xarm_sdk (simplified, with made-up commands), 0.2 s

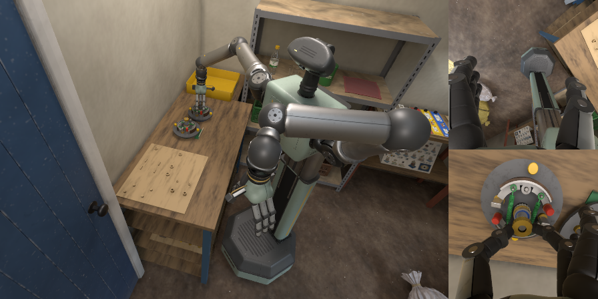R 106 -792 118, 2 0 -100, 47 88 1, 22, tips 0 -22 144, 23 84 142, 0 18 146, -23 82 144. L 494 264 508, 0 0 -100, 0 -100 0, 126, tips 0 76 145, 23 -74 147, 0 -74 147, -23 -74 147. Base. Camera 809 546 1135, -42 -58 -70, -85 52 8
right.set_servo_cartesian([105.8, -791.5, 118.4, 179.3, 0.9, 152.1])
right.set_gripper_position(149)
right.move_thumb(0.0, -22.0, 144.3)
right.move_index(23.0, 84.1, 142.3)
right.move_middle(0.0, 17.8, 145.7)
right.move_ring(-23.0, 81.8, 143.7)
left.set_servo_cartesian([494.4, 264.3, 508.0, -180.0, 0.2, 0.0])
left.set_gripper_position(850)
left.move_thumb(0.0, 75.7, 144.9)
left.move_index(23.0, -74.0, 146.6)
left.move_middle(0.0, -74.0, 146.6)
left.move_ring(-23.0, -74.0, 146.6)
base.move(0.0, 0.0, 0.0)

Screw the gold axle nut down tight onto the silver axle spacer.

right.set_servo_cartesian([100.9, -790.6, 118.1, 179.9, 0.3, 122.9])
right.set_gripper_position(48)
right.move_thumb(0.0, -8.7, 139.5)
right.move_index(23.0, 80.0, 143.8)
right.move_middle(0.0, -1.7, 137.9)
right.move_ring(-23.0, 79.9, 144.1)
left.set_servo_cartesian([493.5, 264.5, 508.4, -179.9, 0.1, 0.0])
base.move(-0.1, 0.0, 0.0)
